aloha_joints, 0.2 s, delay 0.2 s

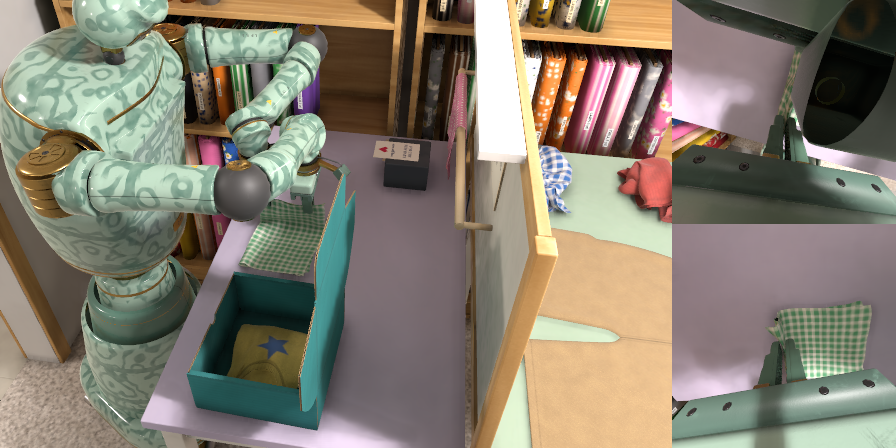R joints 106 4 -104 94 -110 81 65, 443 69 87, 0 13 -99, 0 -99 -13, 7. L joints 103 20 -102 129 117 -108 144, 345 74 89, 7 14 -99, 1 -99 -14, 4. Torso joints 250. Base. Camera 675 -936 944, -12 74 -66, 99 17 0
[1.794, 0.350, -1.783, 2.246, 2.037, -1.888, 2.518, 0.04, 1.845, 0.074, -1.819, 1.634, -1.916, 1.413, 1.141, 0.07, 0.250, 0.000, 0.000, 0.000]

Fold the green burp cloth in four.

[1.799, 0.239, -1.797, 2.163, 2.067, -1.885, 2.541, 0.00, 1.834, 0.168, -1.824, 1.724, -1.937, 1.377, 1.156, 0.05, 0.250, 0.000, 0.000, 0.000]
